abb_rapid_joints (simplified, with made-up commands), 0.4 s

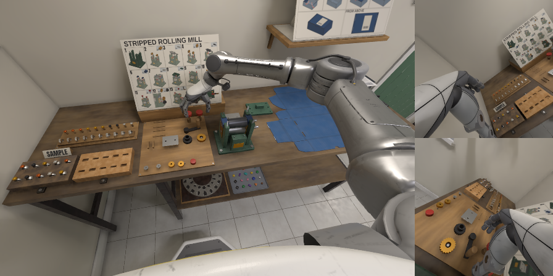R joints 75 42 -72 87 108 -56 -40, 669 -50 110, -3 0 -100, -1 100 0, 79, tips 11 3 134, 26 98 135, 7 99 135, -11 43 71. L joints -2 89 48 123 95 -97 32, 435 517 445, 0 0 -100, -100 0 0, 104, tips 9 10 133, 25 -112 135, 6 -113 135, -11 -113 131. Torso joints 719. Base. Head -9 51. Camera 130 -10 603, 61 -10 -78, -16 -99 0
T_ROB_R: MoveAbsJ [74.7,42.5,-72.2,87.0,108.0,-55.7,-39.7], v10, fine, tool0;
T_ROB_R: g_MoveTo 79.4;
T_ROB_R: Set_thumb [10.8,2.8,133.9];
T_ROB_R: Set_index [25.6,98.3,135.4];
T_ROB_R: Set_middle [7.2,98.6,135.2];
T_ROB_R: Set_ring [-10.8,43.4,71.1];
T_ROB_L: MoveAbsJ [-2.3,89.5,48.0,122.6,94.7,-97.3,32.0], v10, fine, tool0;
T_ROB_L: g_MoveTo 103.7;
T_ROB_L: Set_thumb [8.8,9.9,133.1];
T_ROB_L: Set_index [24.9,-112.5,134.8];
T_ROB_L: Set_middle [6.5,-112.5,135.3];
T_ROB_L: Set_ring [-11.4,-113.3,131.3];
Set_torso [718.8];
Set_base [0.0,0.0,0.0];
Set_head [-9.0,51.4];

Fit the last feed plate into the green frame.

T_ROB_R: MoveAbsJ [75.0,36.5,-77.7,94.4,96.4,-46.9,-24.6], v300, fine, tool0;
T_ROB_R: g_MoveTo 79.6;
T_ROB_R: Set_thumb [10.6,2.7,133.9];
T_ROB_R: Set_index [25.6,98.5,135.4];
T_ROB_R: Set_middle [7.2,98.8,135.2];
T_ROB_R: Set_ring [-10.8,43.2,70.4];
T_ROB_L: MoveAbsJ [-2.2,89.6,48.0,122.5,94.8,-97.3,32.0], v10, fine, tool0;
Set_torso [717.8];
Set_base [-0.2,-0.1,0.0];
